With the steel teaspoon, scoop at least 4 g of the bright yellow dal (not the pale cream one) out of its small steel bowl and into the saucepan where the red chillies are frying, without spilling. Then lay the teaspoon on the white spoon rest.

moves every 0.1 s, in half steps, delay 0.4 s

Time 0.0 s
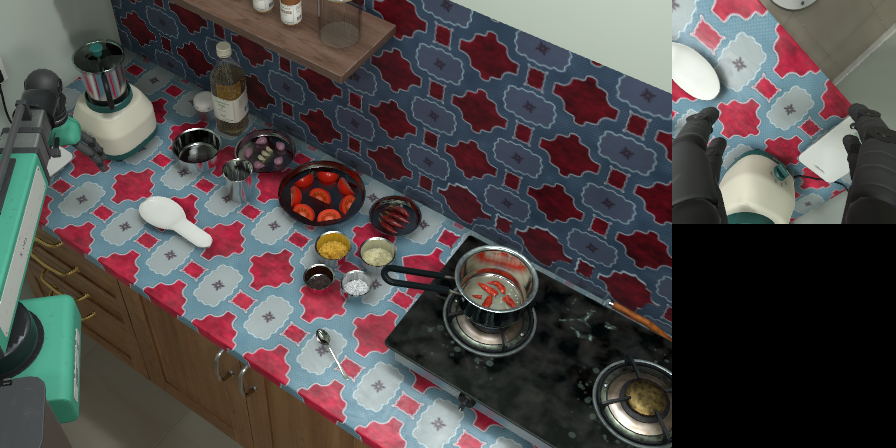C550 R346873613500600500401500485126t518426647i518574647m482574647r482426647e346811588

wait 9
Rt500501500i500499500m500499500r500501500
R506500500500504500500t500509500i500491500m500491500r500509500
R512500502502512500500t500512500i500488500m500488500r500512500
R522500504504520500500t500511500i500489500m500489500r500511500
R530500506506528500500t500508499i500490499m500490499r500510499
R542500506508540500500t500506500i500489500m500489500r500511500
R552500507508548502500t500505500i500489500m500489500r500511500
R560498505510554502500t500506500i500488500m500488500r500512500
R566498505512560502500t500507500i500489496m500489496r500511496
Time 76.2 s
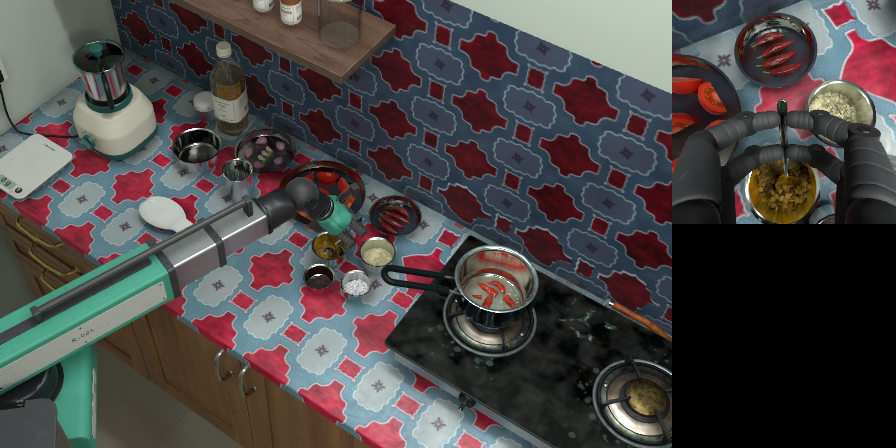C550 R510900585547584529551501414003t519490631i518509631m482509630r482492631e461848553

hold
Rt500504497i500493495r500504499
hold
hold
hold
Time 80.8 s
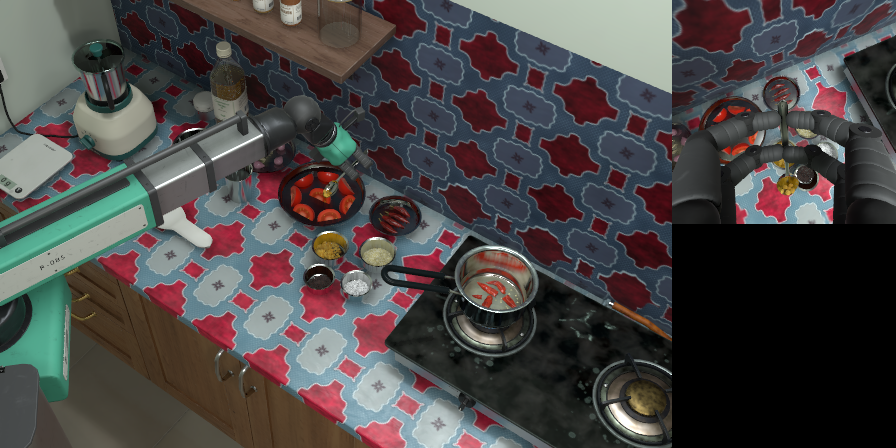C550 R512843585545585527551501414004t519490630i518510631m482505628r482492631e464791554

R566516477488506520500
R578512471490506516500
R586510467492506514500
R592506463494508510500
R598504461496508508500
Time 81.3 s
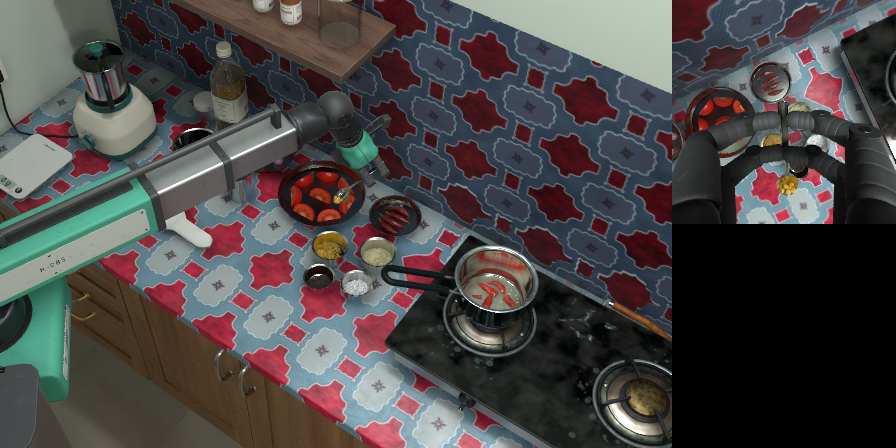C550 R521849582531594517549500413004t519490630i518510631m482505628r482492631e481791558

R600504459496508506500
R602502457498508504500
R604502455498508502500
R606502453500510500500
R606500451500510500500
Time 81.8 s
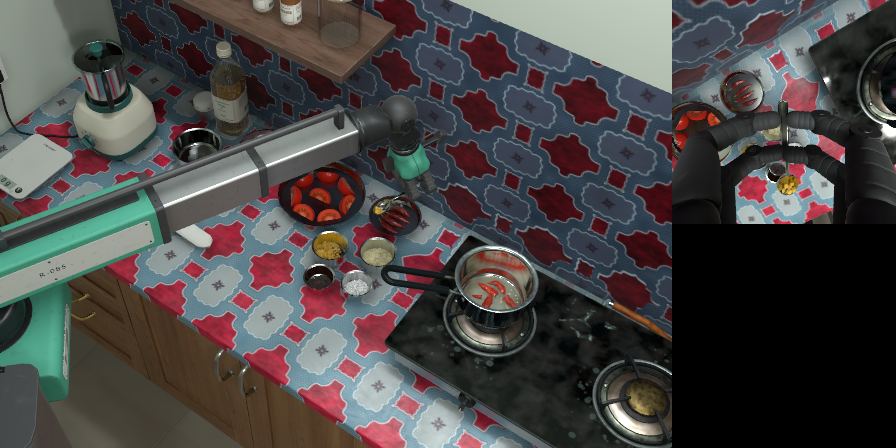C550 R545851572519598509543500410004t519490630i518510631m482505628r482492631e511791555

R604500449500510500500
R601500445500510498500
R597500441500510498500
R587496439500510494500
R577494437502508488500
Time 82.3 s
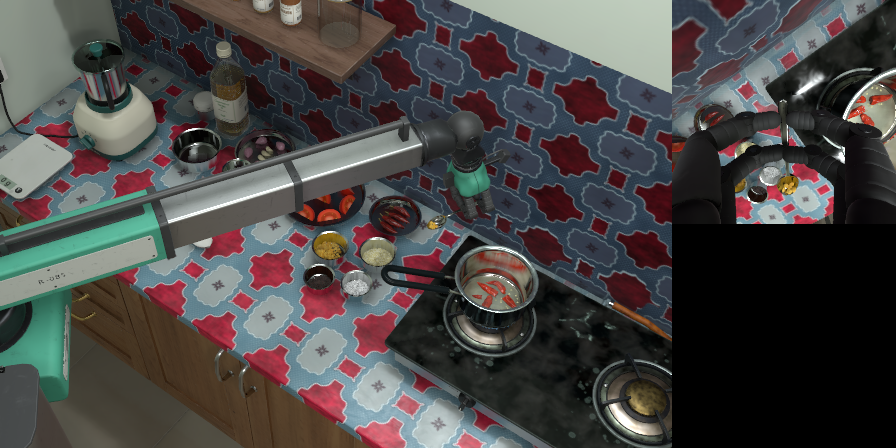C550 R574851559517598506535500406004t519490630i518510631m482505628r482492631e540791546

R557490439504508482500
R541486444506508474500
R520476456508506466500
R504466464510504460500
R488454472510504456500
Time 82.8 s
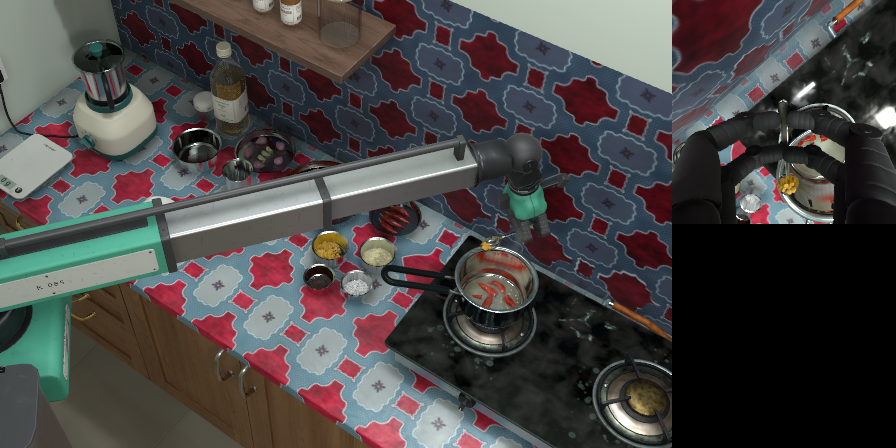C550 R600851543522597506526500403004t519490630i518510631m482505628r482492631e563791532

R476446480510502454500
R468438488510500452500
R464432490510500454500
R462434492508500458500
R462438492508500462500
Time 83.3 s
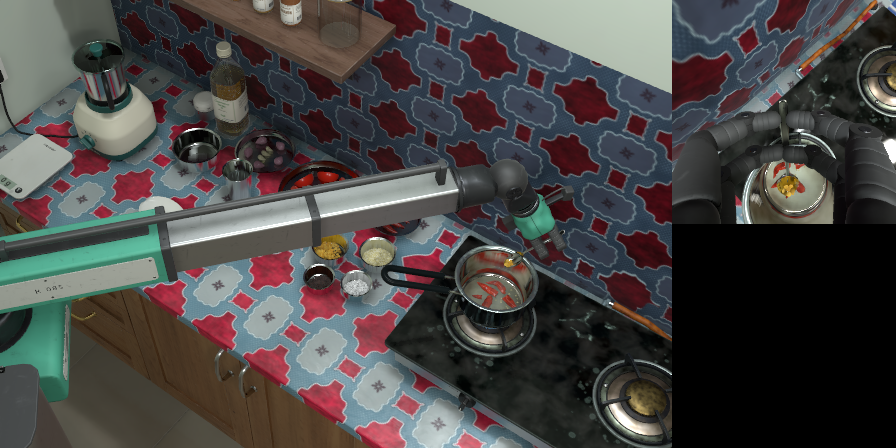C550 R606843531553584511520500402004t519490630i518510631m482505628r482492631e549791518

R468446494506500470500
R474458496506500476500
R482472498504500484500
R490482498502500490500
R496492500
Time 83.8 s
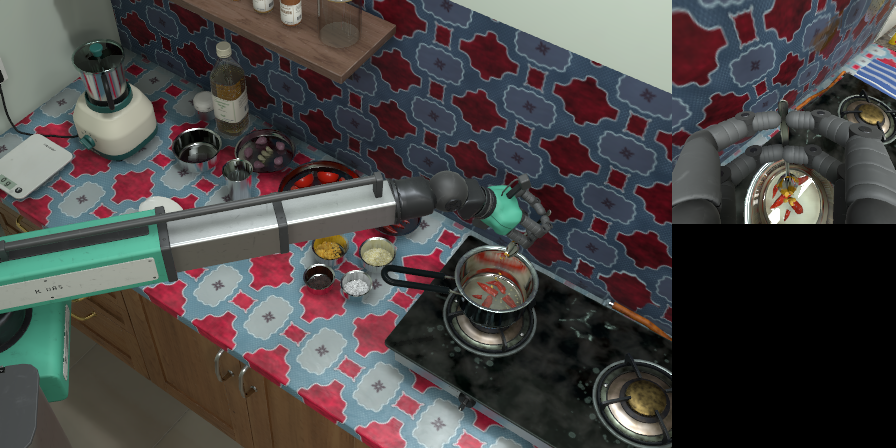C550 R597825528582555517520500402004t519490630i518510631m482505628r482492631e522791512

hold
R500500500
hold
hold
hold
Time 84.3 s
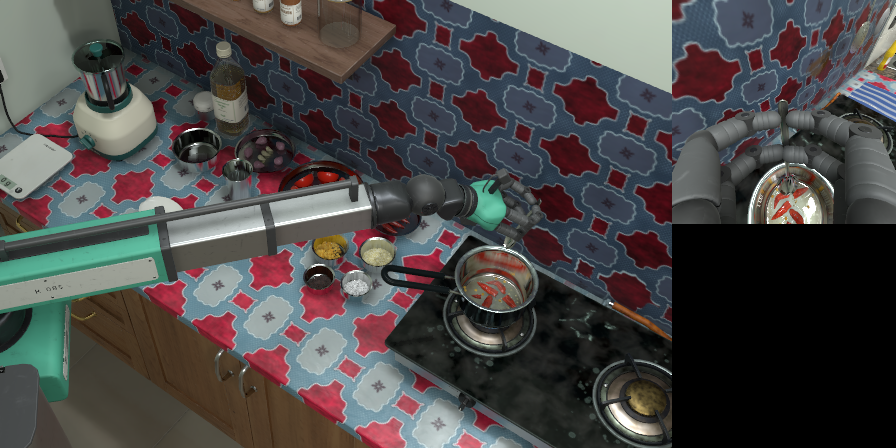C550 R593817528589542519520500402004t519490630i518510631m482505628r482492631e514791510

hold
hold
hold
hold
hold
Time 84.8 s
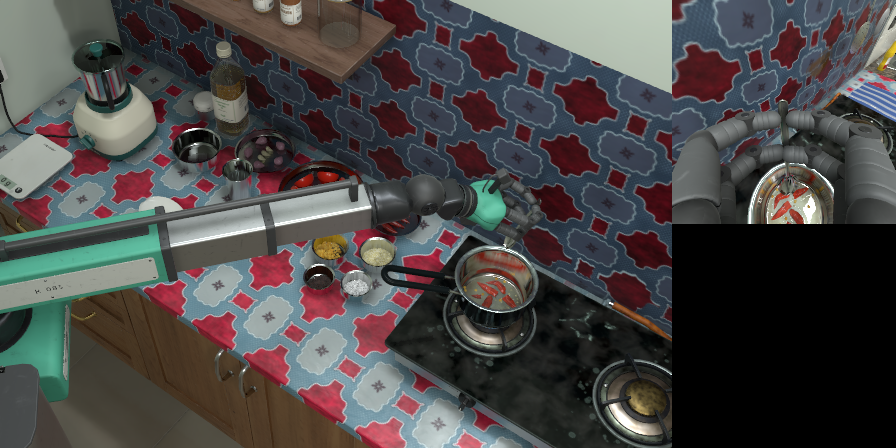C550 R593817528589542519520500402004t519490630i518510631m482505628r482492631e514791510

hold
hold
hold
R492504508500498504500
R482512520498496506500
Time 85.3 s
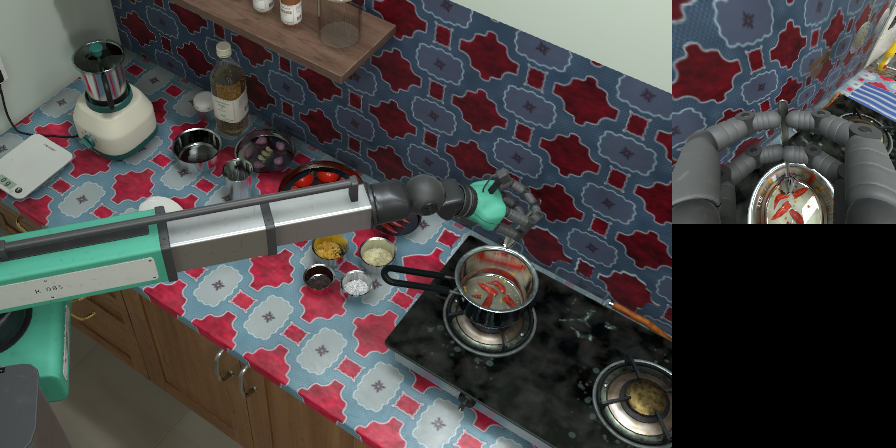C550 R593817528589542519520500402004t519490630i518510631m482505628r482492631e514791510

R468522536496496510500
R452532550496494516500
R439536561496492522500
R429540567494490524500
R423542567492490524500
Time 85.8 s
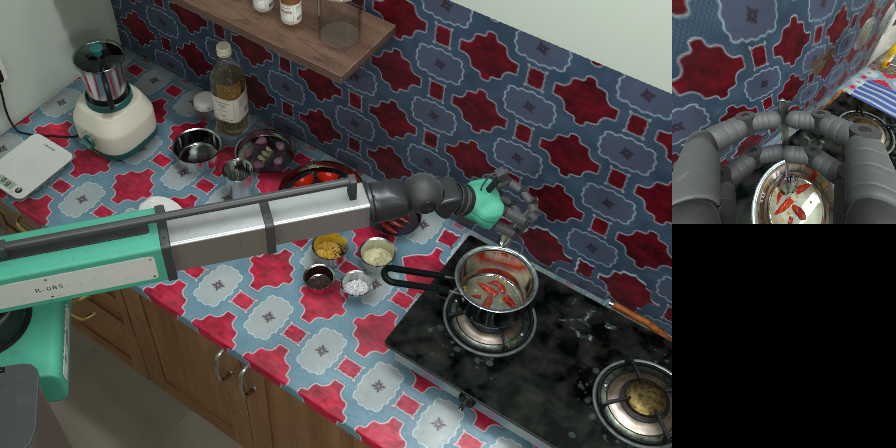C550 R591818530587545520522500402004t519490630i518510631m482505628r482492631e513791512

R419544565492490524500
R415542561492488526500
R413538557490488526500
R411536555490490524500
R408536551490490524500
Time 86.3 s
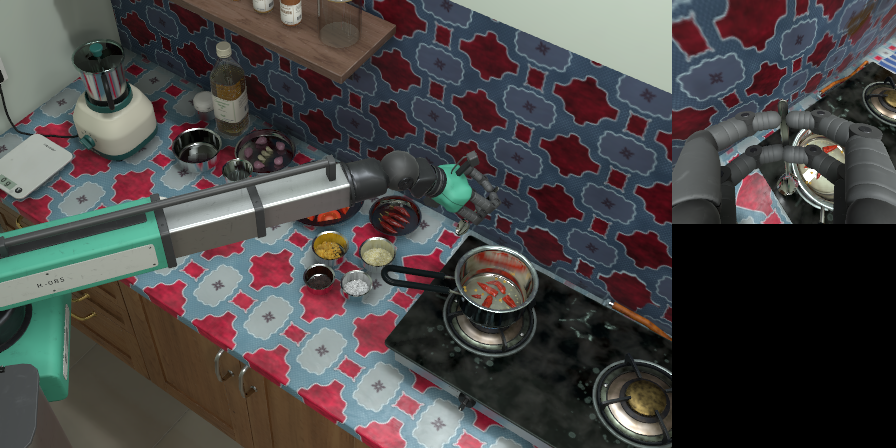C550 R573829547575562523529500404004t519490630i518510631m482505628r482492631e503791524

R406534547490488524500
R402530545490488526500
R400528541488488526500
R400526537488488524500
R396524533488488524500
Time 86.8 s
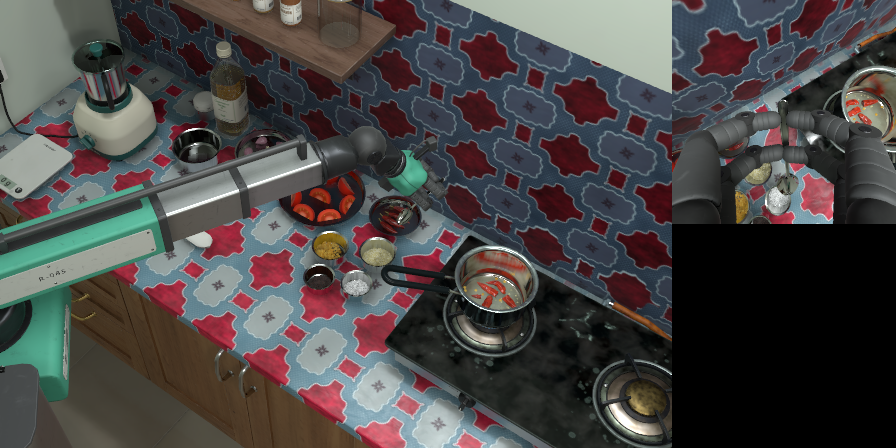C550 R547840562557579523539499408004t519490630i518510631m482505628r482492631e490791538

R394522527486488524500
R394520523486488524500
R394518521486490524500
R392514517486488524500
R392510513484488524500
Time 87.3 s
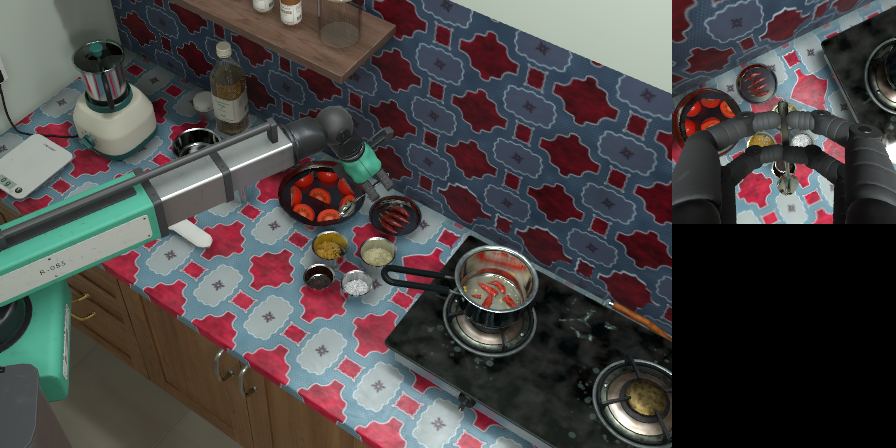C550 R518847573534592519549499413004t519490630i518510631m482505628r482492631e476791549

R390508507484488524500
R392504505484488524500
R404500501484488522500
R418498499486490518500
R442498499490494512500
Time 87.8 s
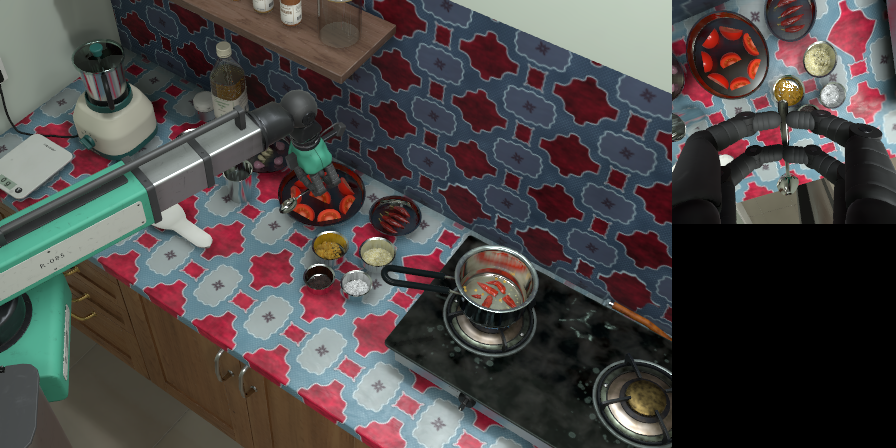C550 R487852578511599507559499419004t519490630i518510631m482505628r482492631e460791558

R466498496494496508500
R484500498
R496500500
R500500500500500502500
hold
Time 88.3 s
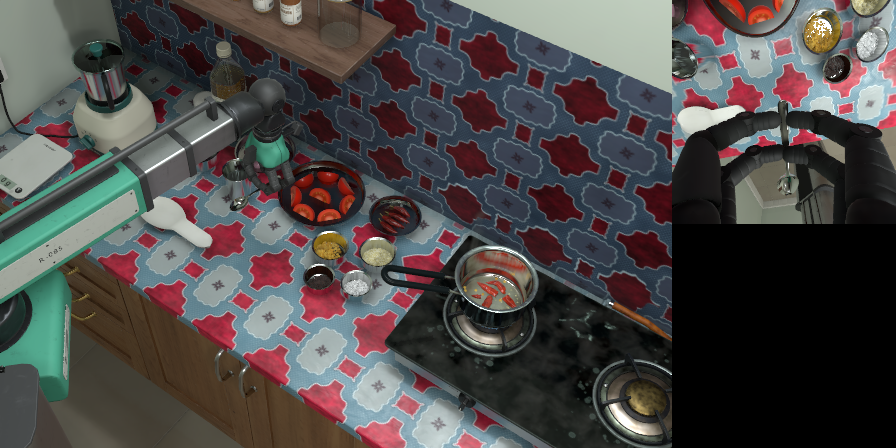C550 R462852578494600494567499425004t519490630i518510631m482505628r482492631e447791564

hold
R500504500i501493496
R500514500e500514502
R500524500e500524502
R500532500e500532502
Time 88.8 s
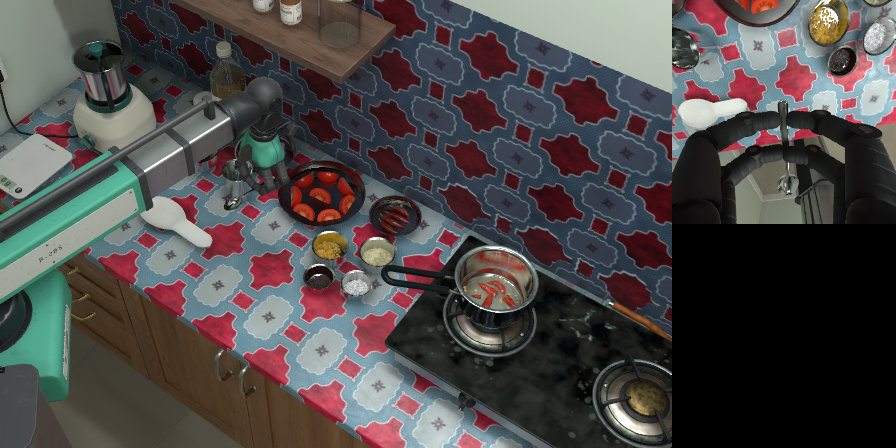C550 R460852577492599493567500426004t519490630i518510631m482505628r482492631e447791565

R500540500e500538500
R500548500e500542500
R500554500e498544500
R500556500e498542500
R500556500e498542500
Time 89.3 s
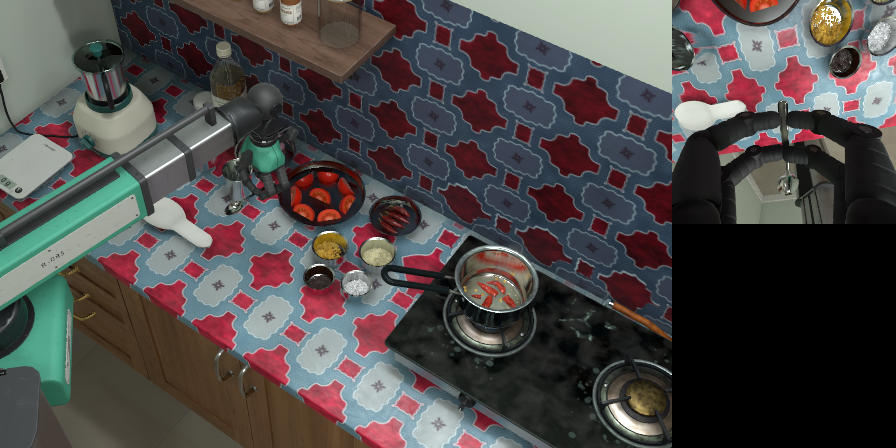C550 R460857577492599493567500426004t519490630i518510631m482505628r482492631e447796565

R500556500e500542500
R500554500e500542502
R502556500e500542500
R502556500e500542500
R500556500e498542500
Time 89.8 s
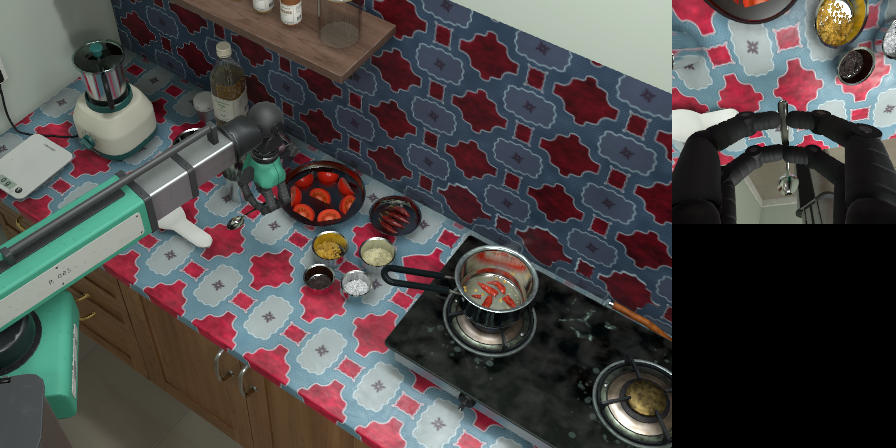C550 R460869577492599493567500426004t519490630i518510631m482505628r482492631e446808564

R498556500e498542500
R500556500e498542500
R500556500e500542502
R500554500e500542502
R500556500e500542502
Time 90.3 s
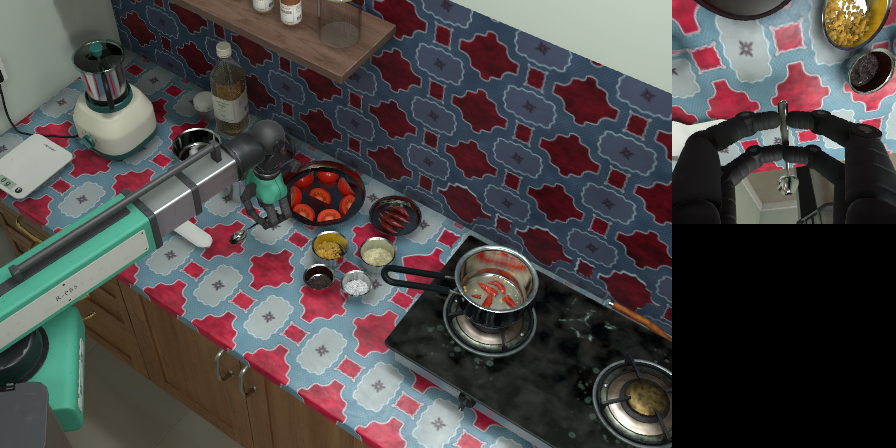C550 R460882577492599493567500426004t519490630i518510631m482505628r482492631e447821564

R500556500e500542500
R500556500e500542500
R500554500e500542502
R500556500e500542502
R500554500e500542500
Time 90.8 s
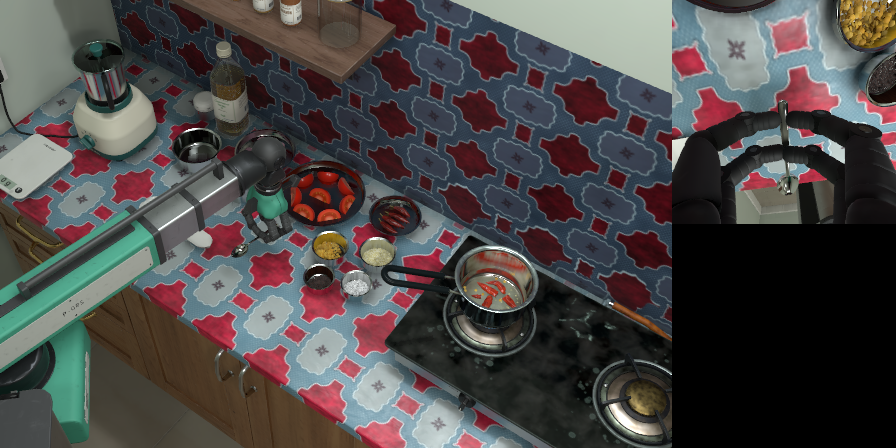C550 R460894577492599493567500426004t519490630i518510631m482505628r482492631e447833564

R500552500e500542502
R500548500t499503499i501493496e502542502
R500538500i501493496e502538502
R500524500i501493496e500524502
hold
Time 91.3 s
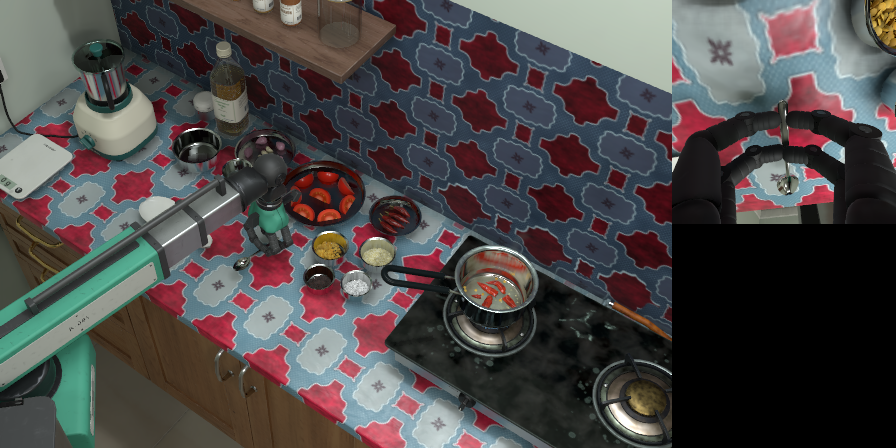C550 R460907577492599493567500426004t519490630i518510631m482505628r482492631e447846564

R500500500
hold
hold
Rt500502498i501495497m500499500r500503498
Rt500501499i500499499r500501499
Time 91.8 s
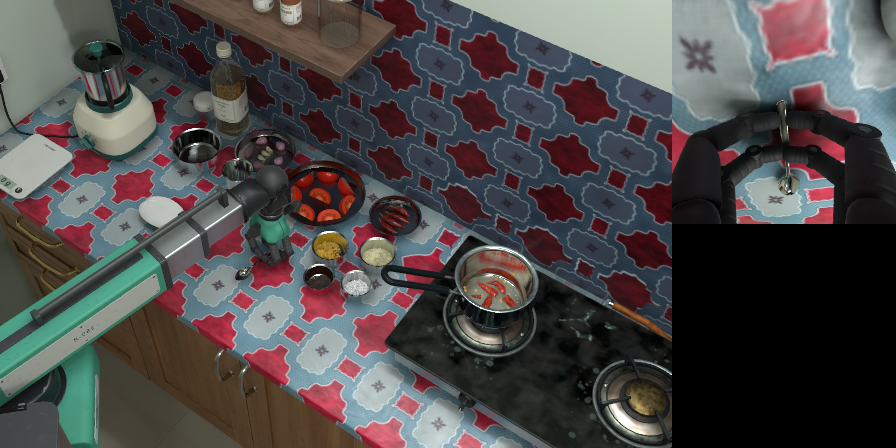C550 R460915577492599493567500426003t518490631i518509631m482505628r482492631e447854565

Rt500499500i500501500m500501500r500499500
Rt500497500i500503500m500503500r500497500
Rt500496500i500504500m500504500r500496500
Rt500491500i500509500m500511501r500490500
Rt500494500m500510502
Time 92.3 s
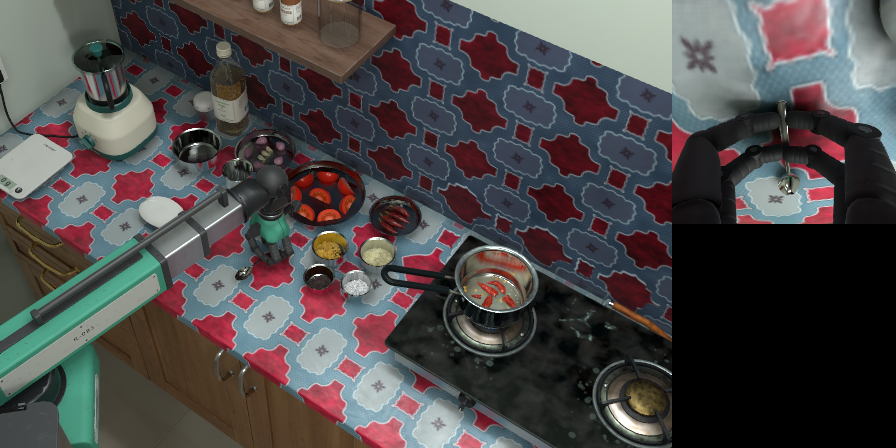C550 R460915577492599493567500426003t518490631i518509631m482505628r482492631e447854565

Rm500509502
Rt501499500
hold
hold
hold
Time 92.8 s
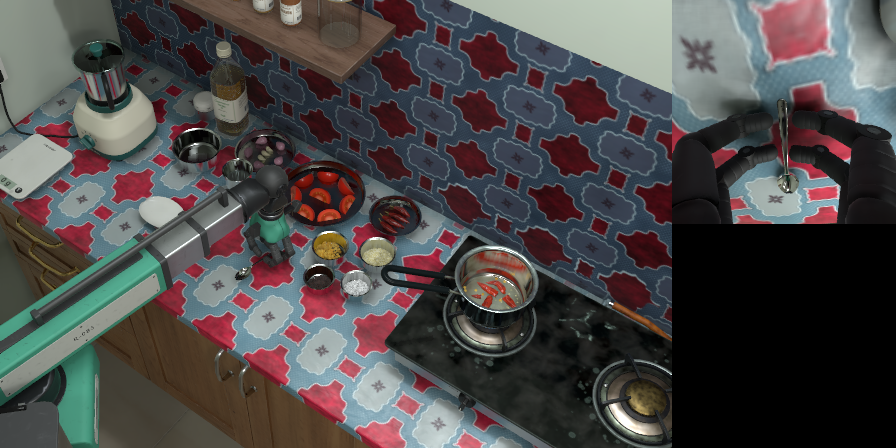C550 R460915577492599493567500426019t518482631i518517631m482514629r482484631e447854565

hold
hold
R500500500
R500492500e500492500
R500482500e500482500
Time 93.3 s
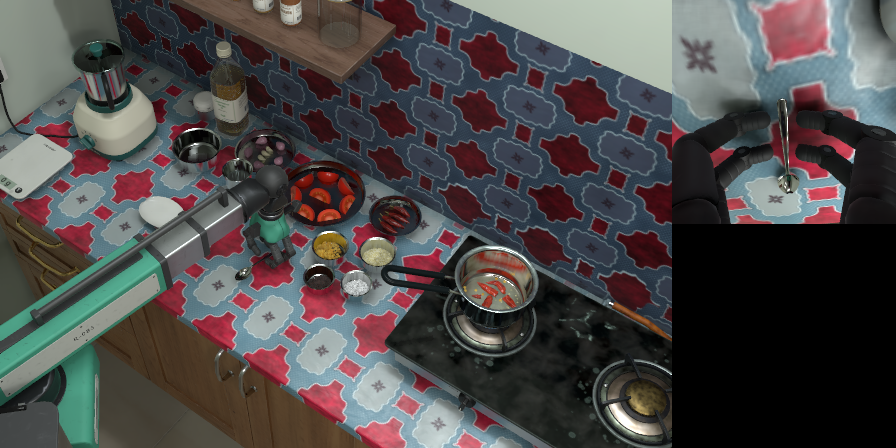C550 R460915577492599493567500426022t519481631i518519631m482519630r482481631e447854565

R500478500e500478500
R500486500
hold
R500502500
hold
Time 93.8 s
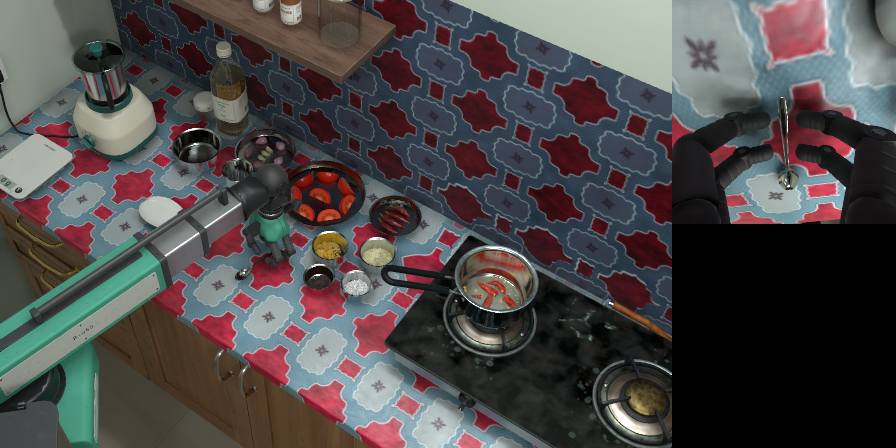C550 R460913577492599493567500426022t519481631i518519631m482519630r482481631e447852565

hold
R504500500502500496500
R508502502508500492500
R514502504514502484500
R518500506520502478500
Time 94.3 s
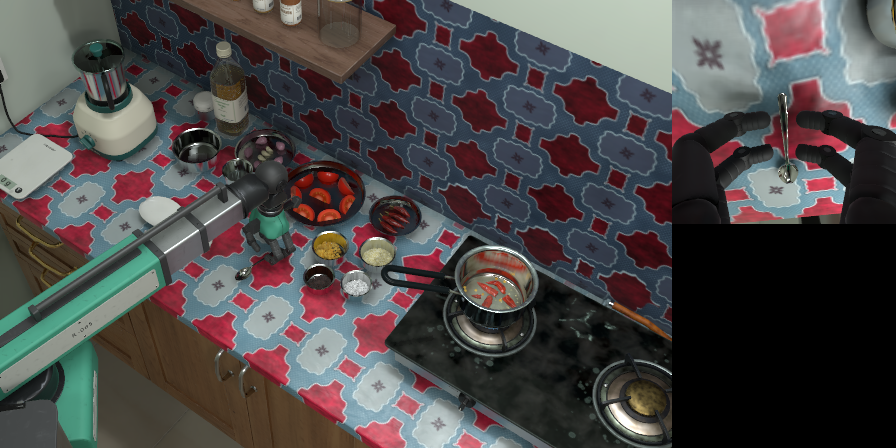C550 R460911577492599493567500426022t519481631i518519631m482519630r482481631e447850565

R522496506524502472500
R528488506528502468500
R534482508528502468500
R542474508528502468500
R552466507528504466500
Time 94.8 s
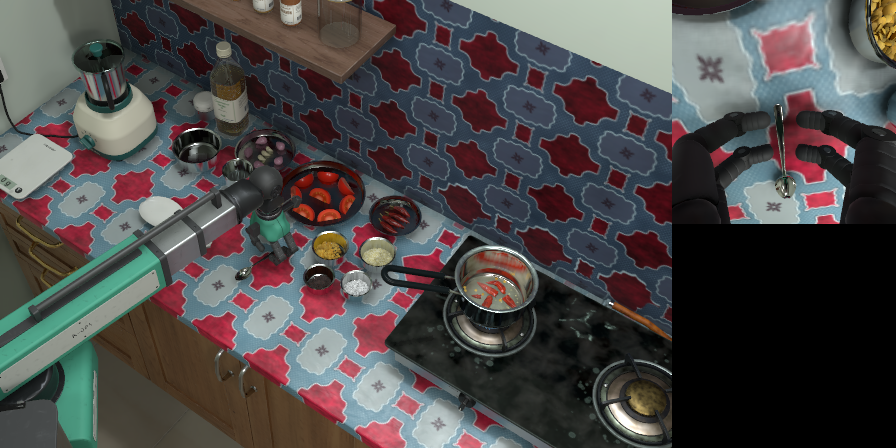C550 R463912578503600503567500426022t519481631i518519631m482519630r482481631e443850560

R558460507528506466500
R560460505526506470500
R554462503520504474500
R538470502514504482500
R522480502510502488500
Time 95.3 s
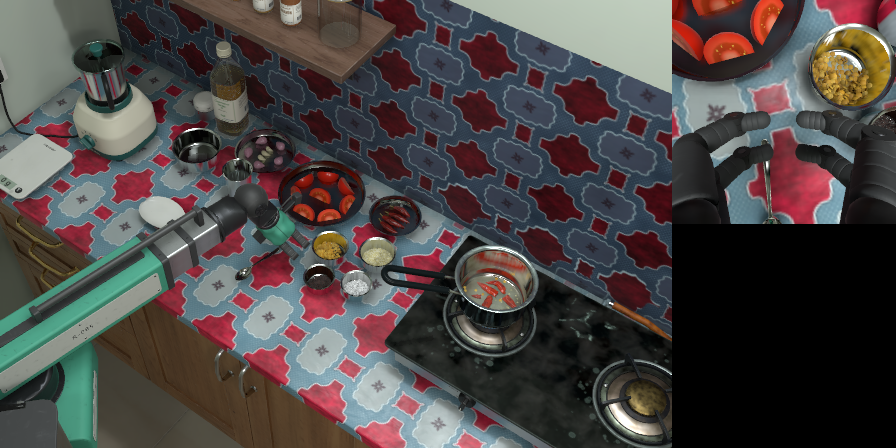C550 R475906581533590528565500424022t519481631i518519631m482519630r482481631e436850548

R512490500
hold
R500498500
hold
R500500500
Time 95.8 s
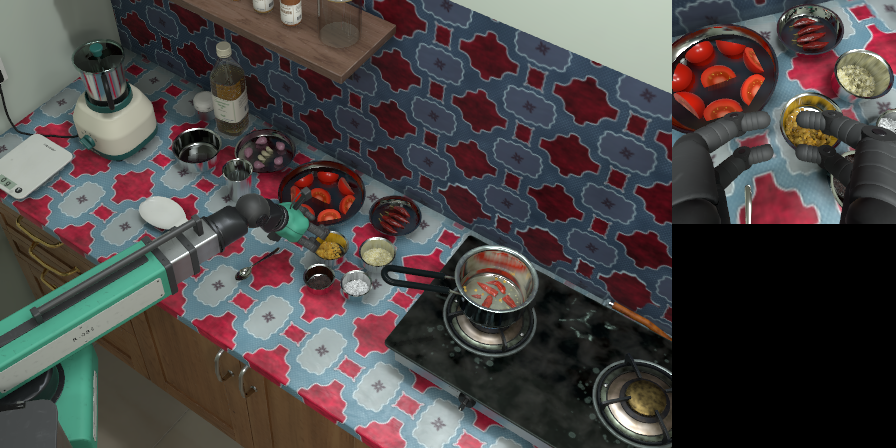C550 R488897583552575540562500421022t519481631i518519631m482519630r482481631e437850542

R506500504
R512504510498500502500
R516512514494500508500
R518520516490500512500
R514528512486502518500
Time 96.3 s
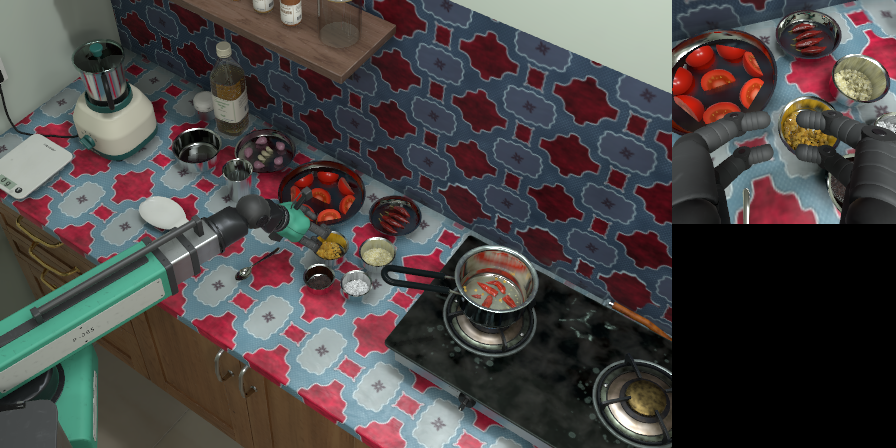C550 R489896583552575541562500421022t519481631i518519631m482519630r482481631e437850542

R508532508482502524500
R504532504482500524500
R500530500482500524500
R498526498482500524500
R500520500482500522500
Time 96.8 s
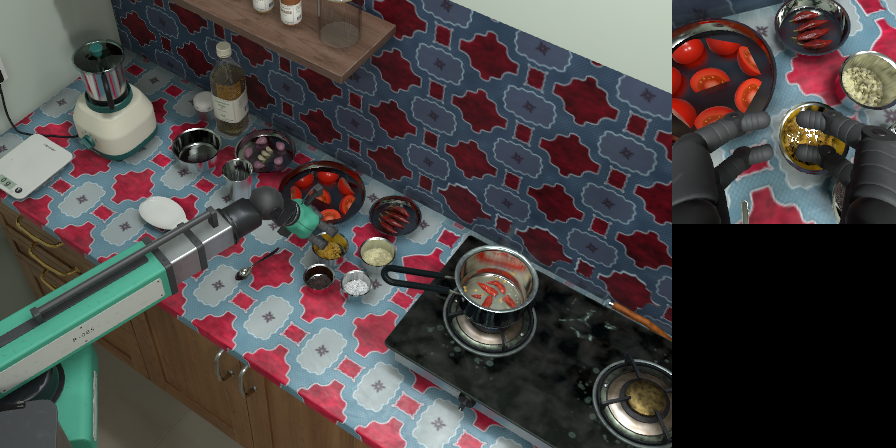C550 R492901586545582535561500421022t519481631i518519631m482519630r482481631e445850549

R500516500484500520500
R500512500486500516500
R500506500490500512500
R500504500496500508500
R500502500498500504500
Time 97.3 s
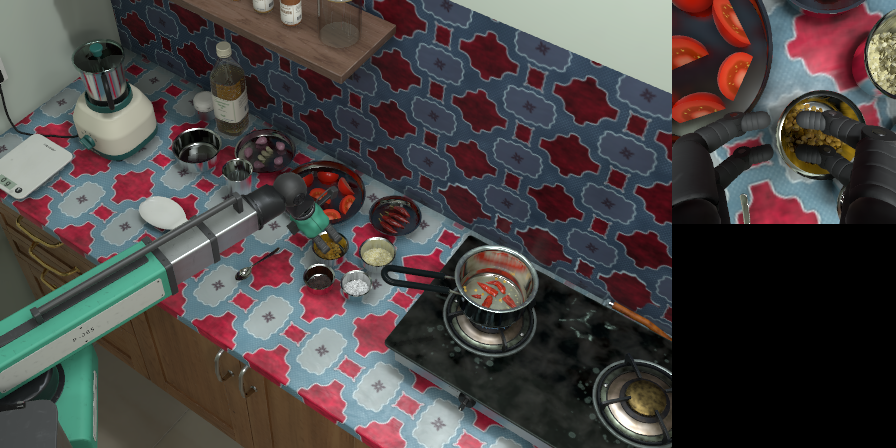C550 R492909586525595520561500421022t519481631i518519631m482519630r482481631e457850558

hold
hold
Rt500506500i500495500m500496501r500505500
Rt500507500
Ri500495500m500495500r500506500
